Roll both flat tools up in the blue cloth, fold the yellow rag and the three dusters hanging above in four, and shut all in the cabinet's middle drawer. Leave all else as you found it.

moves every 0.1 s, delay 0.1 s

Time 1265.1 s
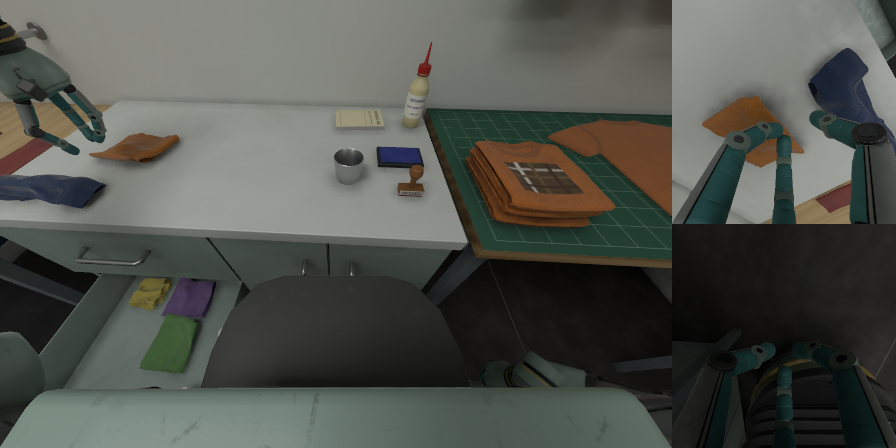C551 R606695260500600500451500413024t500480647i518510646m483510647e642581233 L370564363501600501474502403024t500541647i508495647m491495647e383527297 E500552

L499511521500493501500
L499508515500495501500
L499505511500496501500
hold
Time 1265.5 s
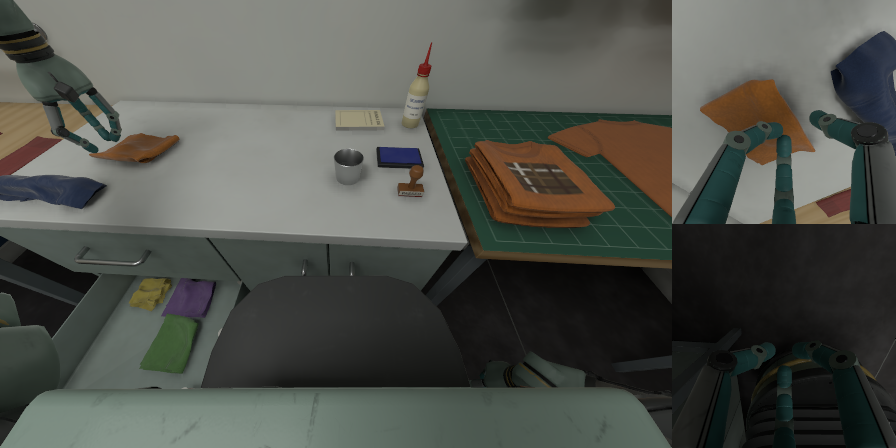C551 R606695260500600500451500413024t500480647i518510646m483510647e642582233 L370568369500600501481501402025t500541647i508495647m491495647e391528304 E500552

L500501502
hold
hold
hold
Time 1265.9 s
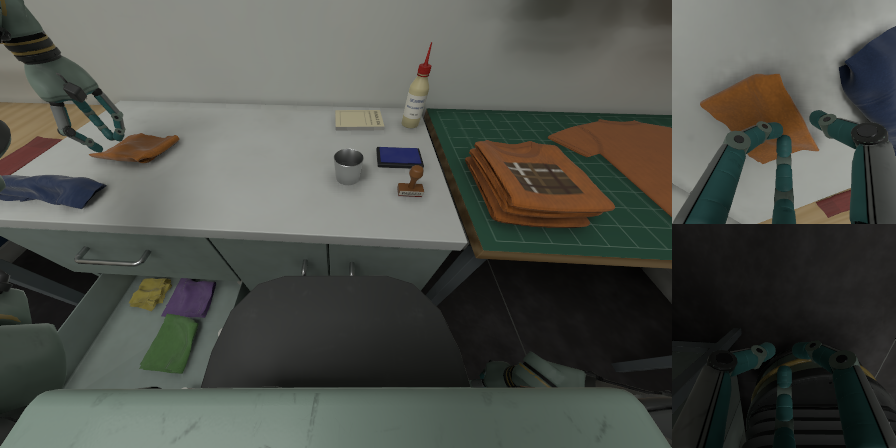C551 R606695260500600500451500413024t500480647i518510646m483510647e641582233 L370569371500600501483501401025t500541647i508495647m491495647e392528306 E500552

hold
hold
L500499498
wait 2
L500504498
L499509499
L499515499
L499517500500501500500
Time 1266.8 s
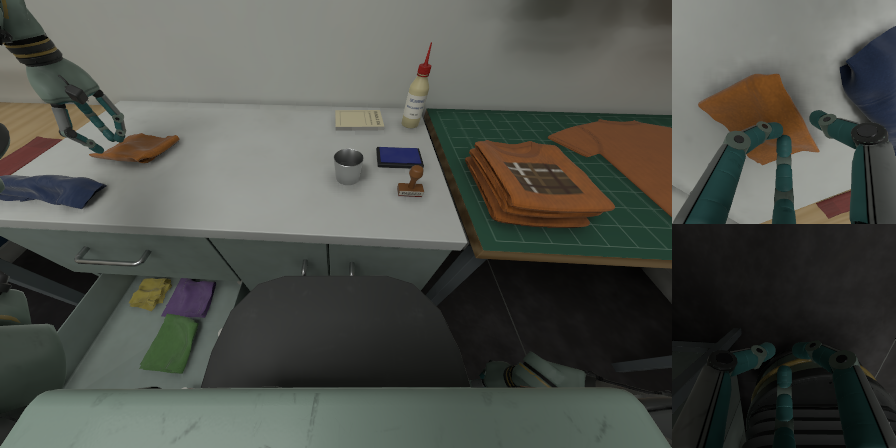C551 R606695260500600500451500413024t500480647i518510646m483510647e641582233 L370571371500600501483501401025t500541647i508495647m491495647e391529305 E500552

L499518500
L499518500
L500516500
L500514500
